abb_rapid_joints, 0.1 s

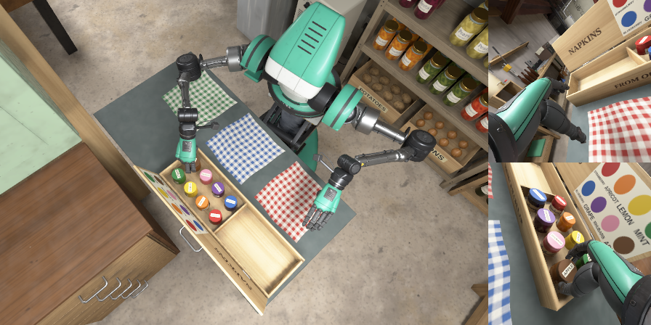R joints 90 52 -55 104 73 -76 16, 607 -163 71, 1 1 -100, 86 51 1, 50, tips 15 13 124, 24 78 125, 6 78 126, -10 42 57, -22 41 51. L joints 70 99 -31 133 67 -60 51, 522 328 155, 35 2 -94, -94 -7 -35, 96, tips 15 12 123, 21 -106 124, 4 -106 125, -13 -107 122, -28 -104 102. Torso joints 112. Base. Camera 902 237 1264, -33 -18 -93, -59 81 5
T_ROB_R: MoveAbsJ [89.9,51.6,-54.9,103.5,73.3,-75.9,15.5], vmax, fine, tool0;
T_ROB_R: g_MoveTo 50.1;
T_ROB_R: Set_thumb [15.1,13.0,124.3];
T_ROB_R: Set_index [24.2,78.4,125.3];
T_ROB_R: Set_middle [6.0,77.8,125.5];
T_ROB_R: Set_ring [-10.1,42.3,56.8];
T_ROB_R: Set_little [-22.0,41.4,51.1];
T_ROB_L: MoveAbsJ [70.3,99.1,-31.4,133.3,67.4,-60.2,51.2], vmax, fine, tool0;
T_ROB_L: g_MoveTo 96.0;
T_ROB_L: Set_thumb [15.1,12.0,123.1];
T_ROB_L: Set_index [21.1,-105.7,124.2];
T_ROB_L: Set_middle [4.0,-106.2,125.3];
T_ROB_L: Set_ring [-12.5,-106.9,121.5];
T_ROB_L: Set_little [-28.1,-104.4,102.2];
Set_torso [111.8];
Set_base [0.0,0.0,0.0];

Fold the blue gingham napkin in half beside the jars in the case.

T_ROB_R: MoveAbsJ [89.8,51.9,-54.8,104.0,73.4,-76.0,15.7], vmax, fine, tool0;
T_ROB_R: g_MoveTo 49.1;
T_ROB_R: Set_thumb [15.1,14.3,124.3];
T_ROB_R: Set_middle [6.0,78.7,125.5];
T_ROB_R: Set_ring [-10.1,39.8,62.1];
T_ROB_R: Set_little [-21.4,39.3,56.3];
